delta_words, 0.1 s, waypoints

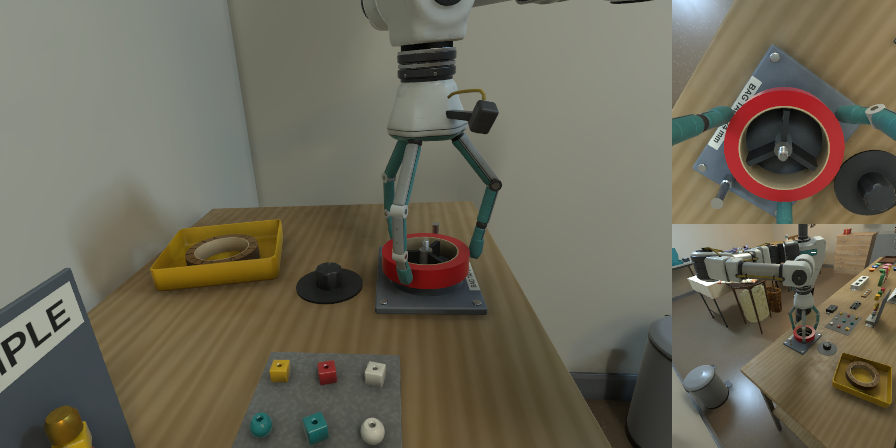R 95 225 448, 0 100 0, -100 0 4, 105, tips 0 -58 199, 51 30 200, -51 30 200. Base. Camera 270, -3 37 93, 100 8 0

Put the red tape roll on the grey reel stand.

R left 10 up 26 tipaway 0 open 9t500495500i503502500m497501500 B500501500
